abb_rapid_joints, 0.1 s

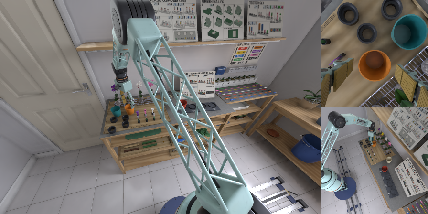R joints -19 49 81 0 50 71, 891 293 120, 0 0 -100, 79 61 0, 105. Torso joints 155. Camera 62 189 744, 74 -18 -65, -24 -97 0
MoveAbsJ [-18.8,49.0,80.9,-0.1,50.2,71.1], vmax, fine, tool0;
g_MoveTo 105.4;
Set_torso [154.9];

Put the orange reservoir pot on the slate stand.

MoveAbsJ [-18.7,49.9,81.5,-0.1,48.3,71.0], vmax, fine, tool0;
